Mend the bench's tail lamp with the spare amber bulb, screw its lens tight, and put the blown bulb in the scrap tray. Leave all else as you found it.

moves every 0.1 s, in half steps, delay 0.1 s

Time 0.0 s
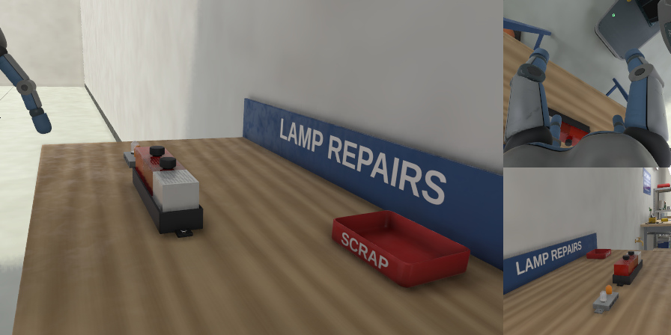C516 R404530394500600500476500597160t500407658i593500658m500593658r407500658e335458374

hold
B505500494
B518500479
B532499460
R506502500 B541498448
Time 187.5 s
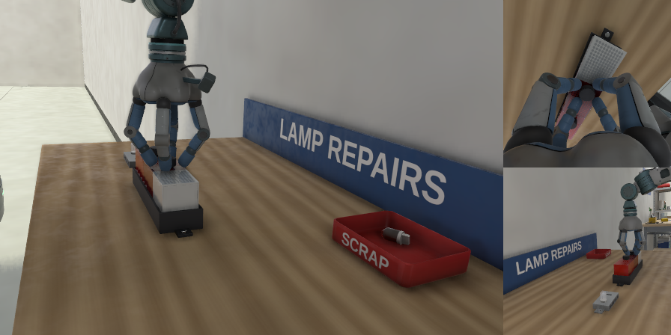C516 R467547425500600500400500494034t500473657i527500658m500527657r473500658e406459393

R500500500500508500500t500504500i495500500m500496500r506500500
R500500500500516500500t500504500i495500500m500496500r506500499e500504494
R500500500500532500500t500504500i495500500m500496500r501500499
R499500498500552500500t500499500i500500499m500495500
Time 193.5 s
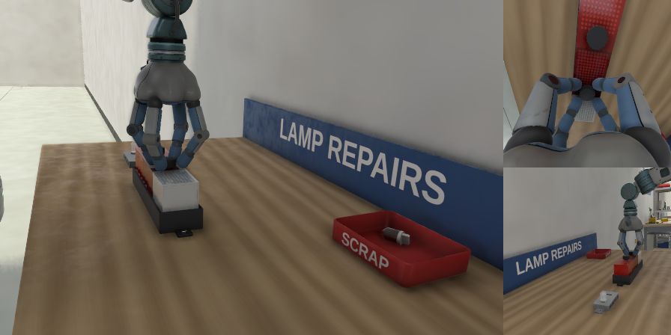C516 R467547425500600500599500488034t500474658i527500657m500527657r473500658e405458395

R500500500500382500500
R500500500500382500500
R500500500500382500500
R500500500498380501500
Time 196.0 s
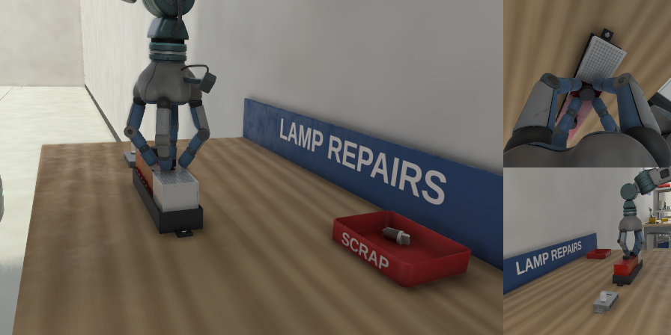C516 R467547425500600500400500494034t500474658i527500657m500527657r473500658e406460393

R500502500500508500500t500505500r505500500
R500500500500516500500t500505500i495500500m500496500r506500500
R500498500500532500500t500501500i495500500m500496500r506500500
R500500500500552500500i500500499r501500500
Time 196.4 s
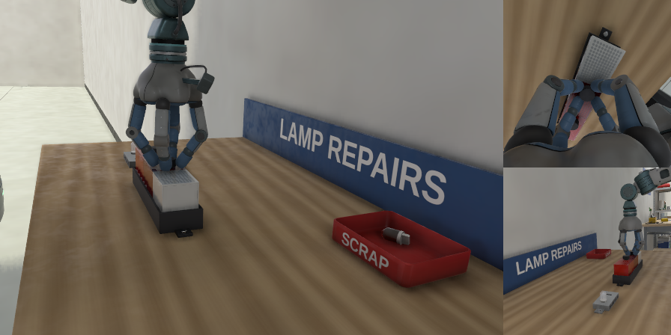C516 R467547425500600500400500500026t500479658i522500658m500523657r478500658e406460393

R500500500500580500500t500517491i477500487m500478488r524500486
R500500500500602500500t500532480i457500467m500458469r544500466
R500500500500614500500t500541468i446500448m500448449r554500446
R498500501500616500500t500539469
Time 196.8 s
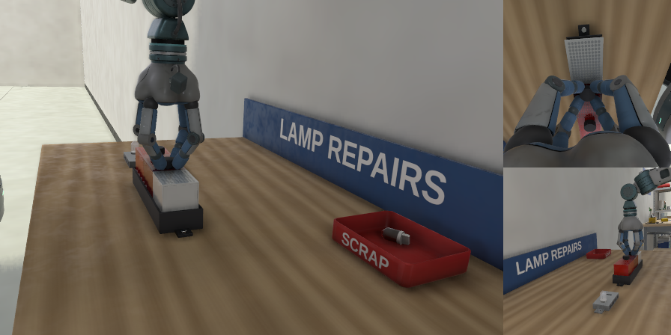C516 R467547425500600500414500551021t500481657i520500657m500521657r480500657e406459393

R498498501500616500500t500538470e499502498
R499498503500616500500i448500449r552500448
R499498503500616500500
R499498503500616500500
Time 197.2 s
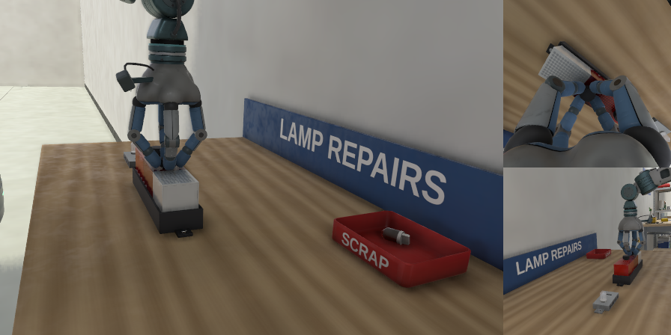C516 R467547425500600500470500595020t500482656i520500657m500520657r481500657e406459393

R501498502500616500500
R501498502500616500500
R501498502500616500500
R501498502500616500500
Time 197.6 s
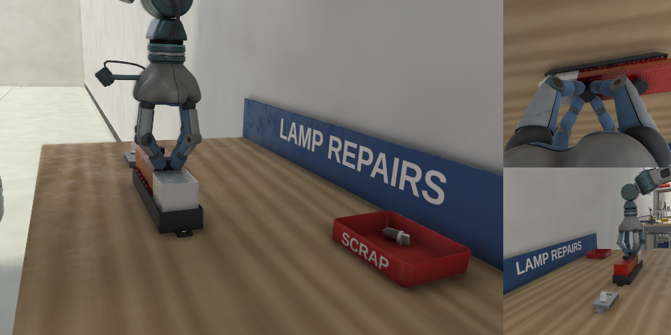C516 R467547425500600500560500580020t500482656i520500657m500520657r481500657e405459394

R503498501500616500500
R503498501500618500500e504500500
R503498501500618500500
R503498501500616500500
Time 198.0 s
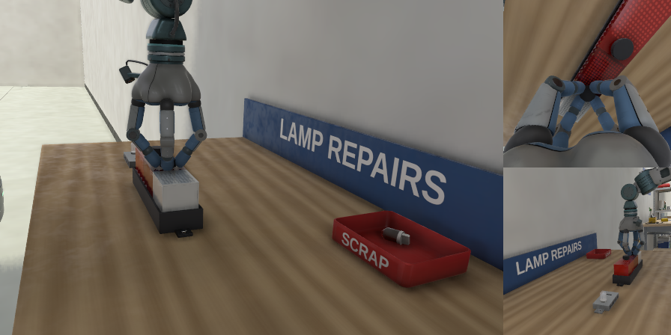C516 R466547425500600500600500509020t500482656i520500657m500520657r481500657e405459395

R503498501500616500500
R503498501500616500500t500537472m500448449
R502498499502618499500
R502498499502618499500
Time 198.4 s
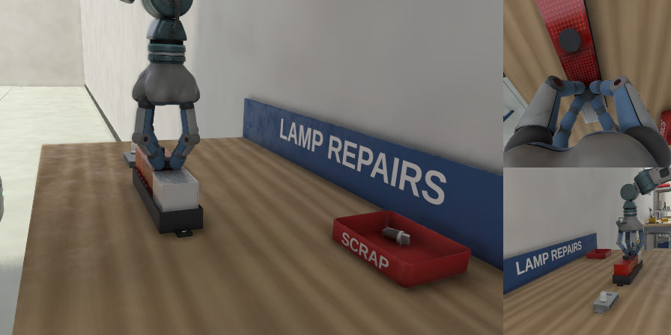C516 R466547425500600499574500433020t500482656i519500657m500520657r481500657e405458396

R502498499500618500500
R502498499500618500500
R502498499500618500500e499500503
R502498499500618500500
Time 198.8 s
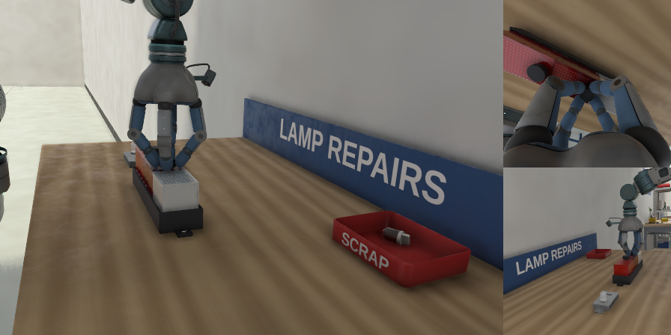C516 R467547425500600500500500400019t500482656i519500657m500520657r481500657e404458398

R501498497500620500500
R499498498500614500500
R499498498500576500500
R497500499500534500500t500535473m500448447r552500447
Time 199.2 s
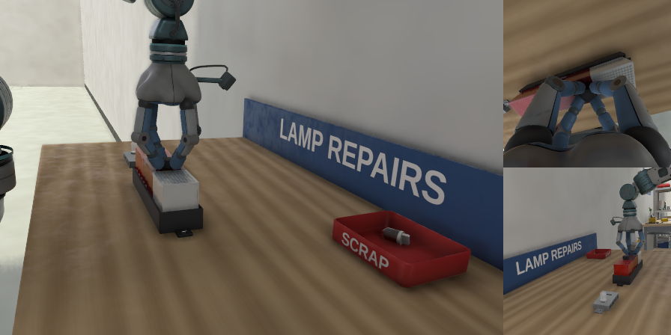C516 R467547425500600500428500431019t500483656i519500656m500521657r481500657e404458400

hold
hold
R499500498500502500500t500528482i457500465m500456464r544500464
Rt500510495i483500491m500482491r518500491
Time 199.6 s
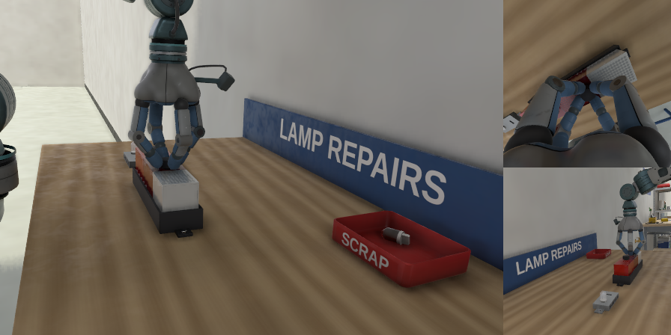C516 R467547425500600500420500440019t500482656i519500656m500520657r481500657e404458400

R499498498500500500500t500499500i501500500m500501500r499500500
R499498498500500500500t500497500i503500500m500503500r497500500
R499498498500498500500t500496500i505500500m500505500r495500500
R500494500500496500500t500482500i518500500m500518500r482500499
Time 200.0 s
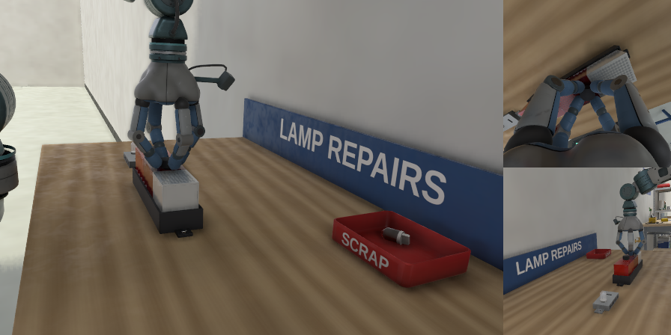C516 R467547425500600500421500439024t500480656i522500657m500523657r478500658e404458400

R500476500500484500500t500466500i529500500m500528500r469500499
R497456499500470500500t500460500i536500500m500536500r463500499
R487430495500448500500t500471500i529500500m500528500r471500500
R476412488500432500500t500486500
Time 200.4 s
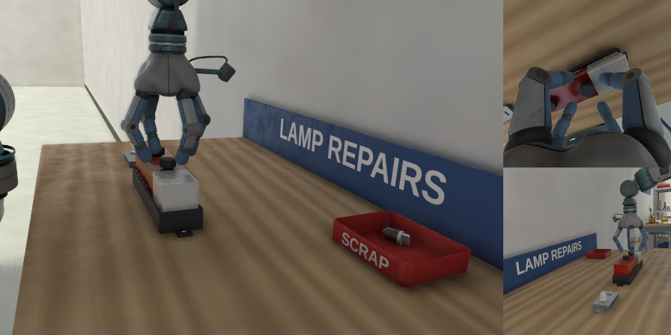C516 R467542425500600500429500430079t500449657i546500658m500547658r452500657e402458399

R463414485500430500500
R458428482500438500500
R465448484499454503500
R476466488499470503500i501500500m500501500e485502480
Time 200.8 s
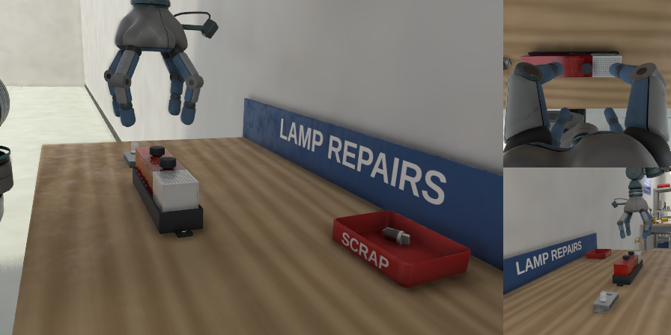C516 R460525422501600500468500405109t500435657i563500657m500564658r436500658e393458394

R487484495501482502500
R494492496500492500500
hold
hold
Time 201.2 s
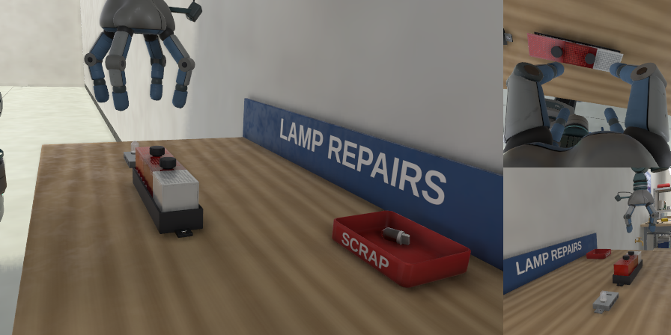C516 R457520420500600500483500401110t500435657i564500657m500564658r436500657e391459391

R500500500
hold
hold
hold
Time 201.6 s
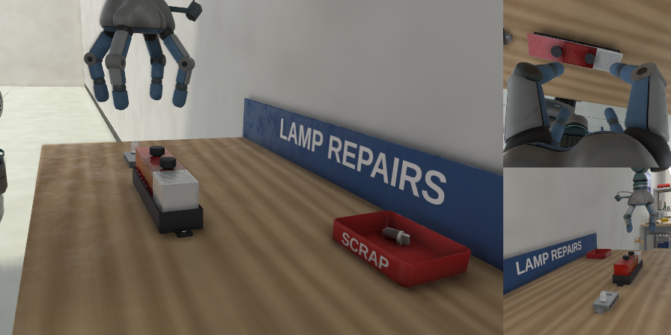C516 R457520420500600500483500401110t500435657i564500657m500564658r436500658e391459391

hold
hold
hold
hold
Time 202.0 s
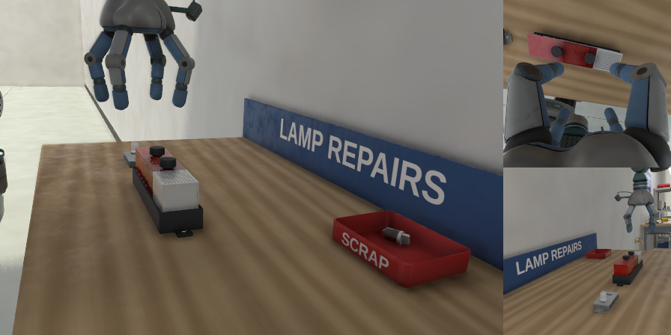C516 R457520420500600500483500401110t500435657i564500657m500564658r436500657e391459391

done
